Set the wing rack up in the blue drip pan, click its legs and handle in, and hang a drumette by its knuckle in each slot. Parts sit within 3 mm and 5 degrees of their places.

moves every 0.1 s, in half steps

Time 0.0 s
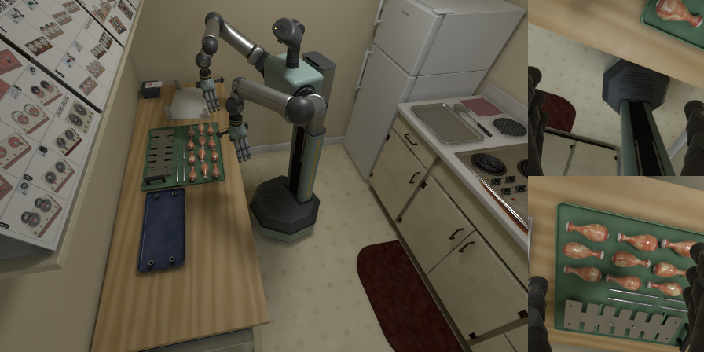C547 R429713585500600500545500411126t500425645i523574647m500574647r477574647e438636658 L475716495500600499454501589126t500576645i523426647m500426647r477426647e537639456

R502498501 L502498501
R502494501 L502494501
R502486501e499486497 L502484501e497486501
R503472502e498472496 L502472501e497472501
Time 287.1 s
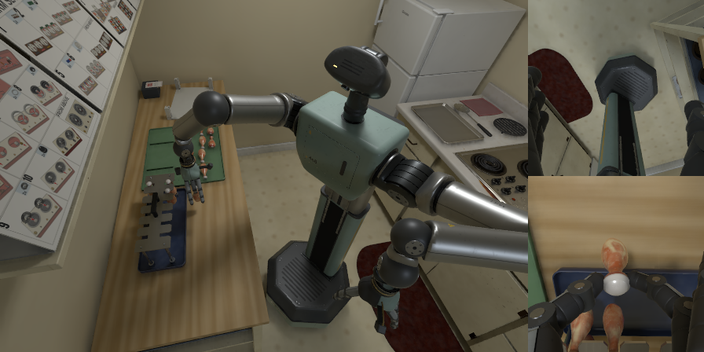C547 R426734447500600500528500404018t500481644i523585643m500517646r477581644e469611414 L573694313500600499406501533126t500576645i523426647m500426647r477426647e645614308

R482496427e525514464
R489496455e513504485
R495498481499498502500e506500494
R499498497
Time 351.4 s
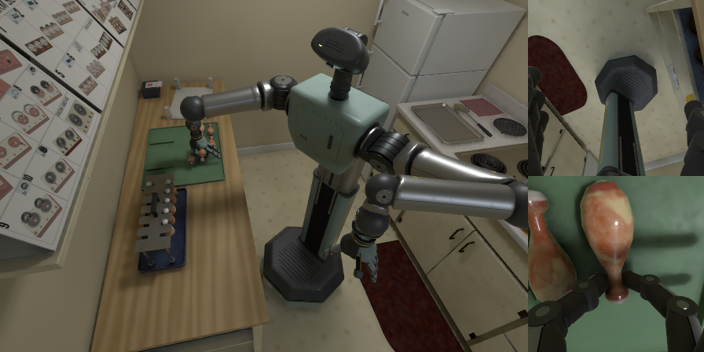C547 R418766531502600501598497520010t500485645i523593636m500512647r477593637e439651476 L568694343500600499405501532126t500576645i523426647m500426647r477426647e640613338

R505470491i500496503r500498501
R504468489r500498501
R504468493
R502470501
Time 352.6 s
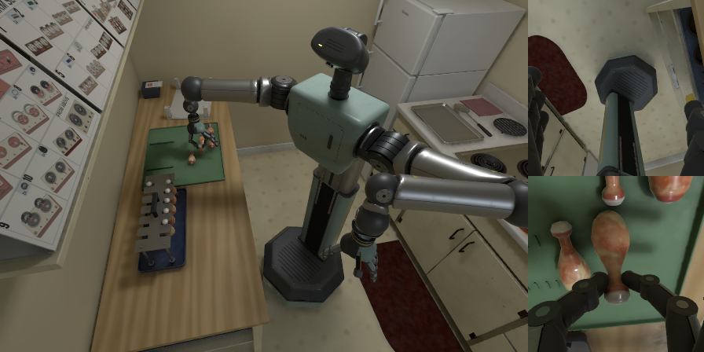C547 R416754543507598481598497521009t500485645i523591638m500512647r477590638e436644499 L568694343500600499405501532126t500576645i523426647m500426647r477426647e640613338

R501498510
hold
R503500499500500500500
hold
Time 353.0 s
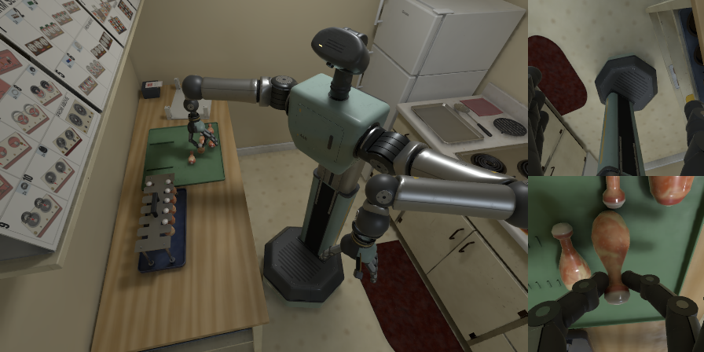C547 R416754543507598480598497521009t500485645i523591638m500512647r477590638e436644503 L568694343500600499405501532126t500576645i523426647m500426647r477426647e640613338

hold
R501498505496500500500e501492519
R499498509490500497500e504488546
R497498514482500495500e512492580
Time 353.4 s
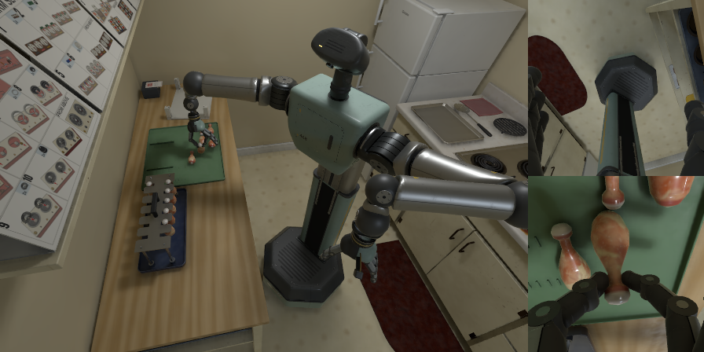C547 R415754544509596475598497521009t500485645i523591638m500512647r477590638e437643508 L568694343500600499405501533126t500576645i523426647m500426647r477426647e640614338

R494498519474500492500e520498613
R494500522472500493500e536510627
R494500522472500493500e548522629
R495498518480498495500e544520601
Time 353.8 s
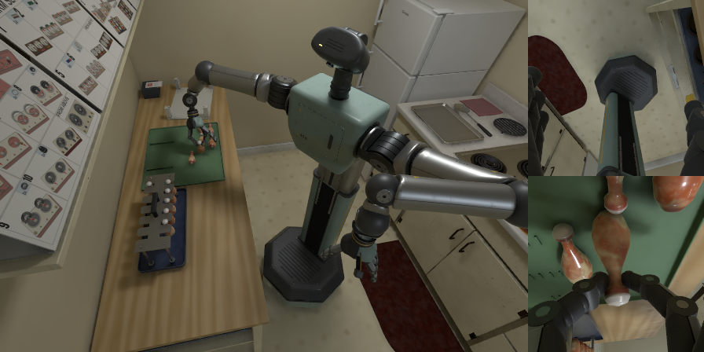C547 R414754549514589457597495522009t500485645i523591638m500512646r477590638e444645533 L568694343500600499405501532126t500576645i523426647m500426647r477426647e640613338

R495498513488500498500e534516566
R498498503493500500500
hold
hold
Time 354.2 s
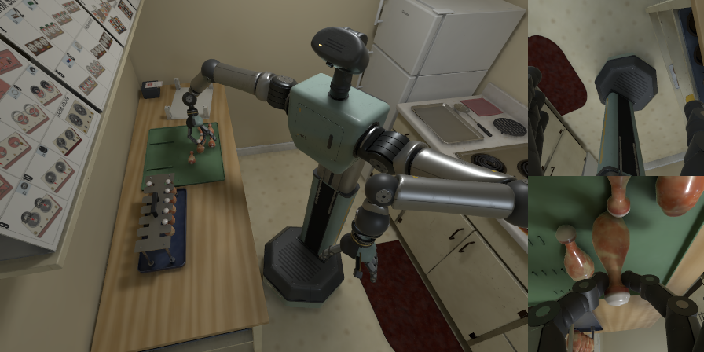C547 R414754550515587453597496522009t500485645i523591638m500512646r477590638e449647542 L568694343500600499405501532126t500576645i523426647m500426647r477426647e640613338

hold
hold
hold
R504496500
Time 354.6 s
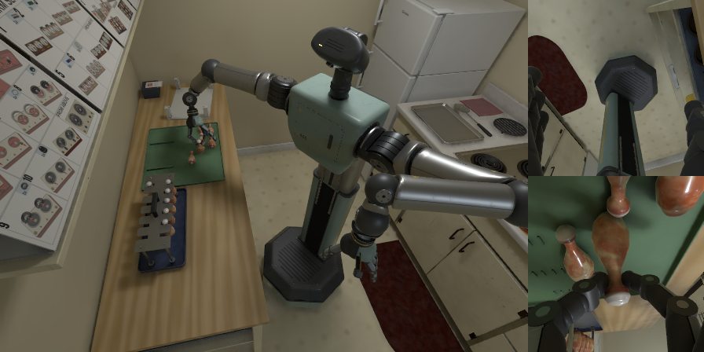C547 R414754550515587453597496522009t500485645i523591638m500512646r477590638e449647542 L568694343500600499405501533126t500576645i523426647m500426647r477426647e640613338

hold
R504496498
hold
hold
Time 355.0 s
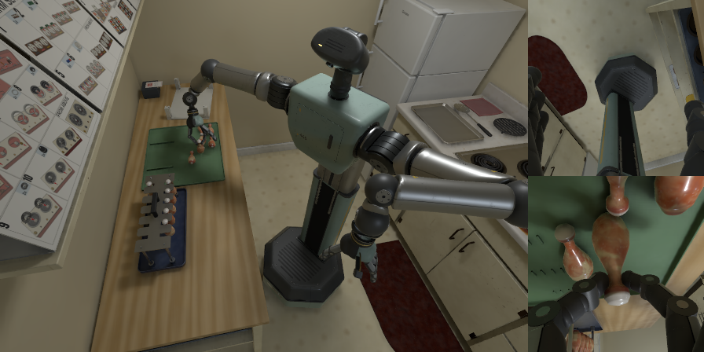C547 R414754550515587453597496522009t500485645i523591638m500512647r477590638e449647542 L568694343500600499405501532126t500576645i523426647m500426647r477426647e640613338

hold
R503498499t500502499m500498499
Rt500501500m500499500
Rt500499500m500501500
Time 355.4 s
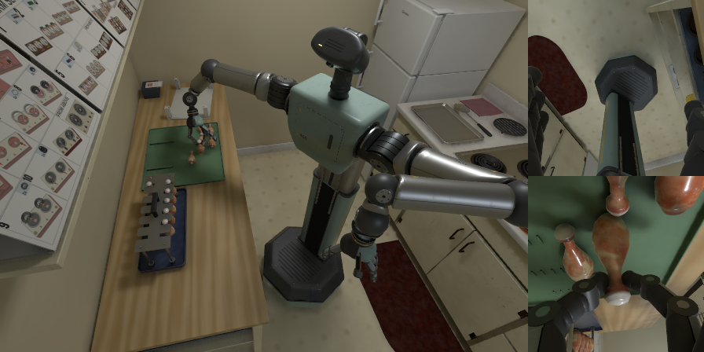C547 R414754550515587453597496522010t500485645i523591638m500513647r477590638e449647542 L568694343500600499405501532126t500576645i523426647m500426647r477426647e640613338

hold
Rt500498500m500501500
Rt500498500m500501500
Rt500495500i500501500m500505500r500501500
Rt500492500i500506496m500509500r500506496
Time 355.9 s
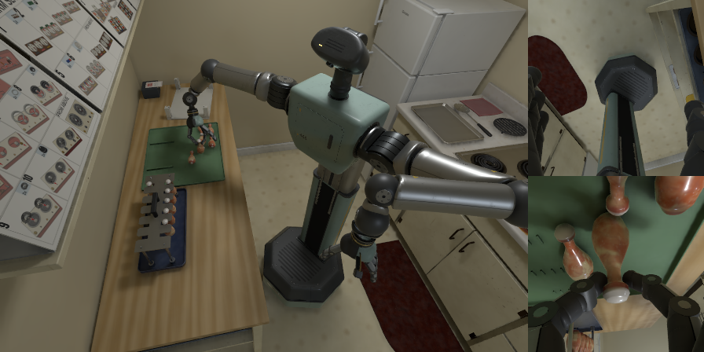C547 R414754550515587453597496522015t500482645i523591638m500515647r477591638e449647542 L568694343500600499405501532126t500576645i523426647m500426647r477426647e640613338

Rt500490500i500508494m500511500r500509494
Rt500488500i500508494m500512500r500509493
Rt500490500i500506495m500510500
Ri500504496r500503497
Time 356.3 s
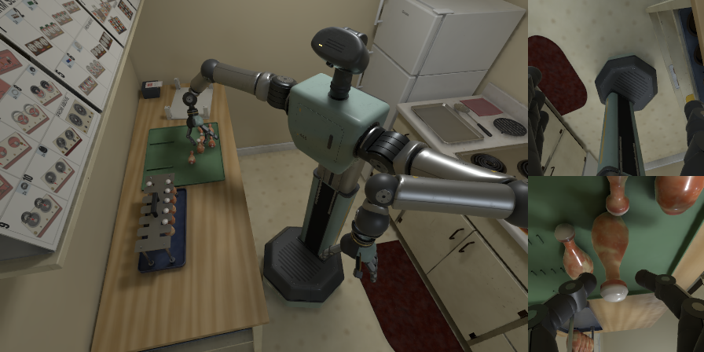C547 R414754549515587453597496522039t500471645i523600632m500527647r477600632e449647542 L568694343500600499405501532126t500576645i523426647m500426647r477426647e640613338

Rr500504497
Ri500502498
Rr500503497
hold
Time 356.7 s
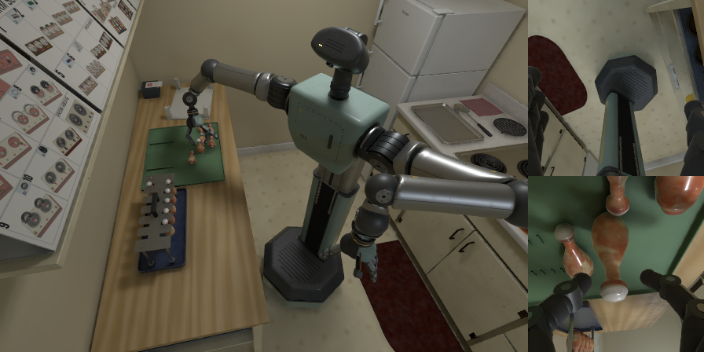C547 R414754550515587453597496522046t500467645i523603629m500531647r477602629e449647542 L568694343500600499405501532126t500576645i523426647m500426647r477426647e640613338

hold
R503498499e501490505
R503500499503506499500
R504498498506520497500
